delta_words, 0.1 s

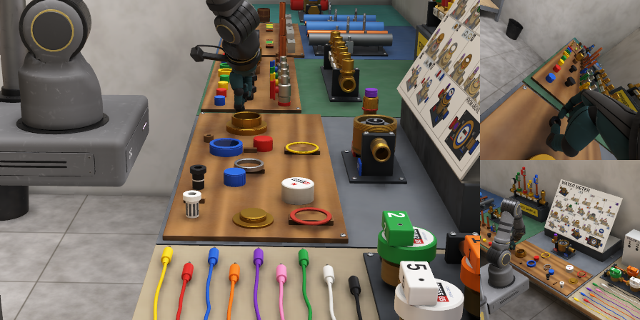R 4 415 1520, 0 100 1, 20 -1 98, 7, tips 15 25 91, 15 51 91, 5 38 54. Base. Camera 1264, 0 32 95, 100 0 0

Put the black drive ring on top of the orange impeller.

R right 35 up 29 near 44 tipaway 0 close 7t501504498i501496499m500500500
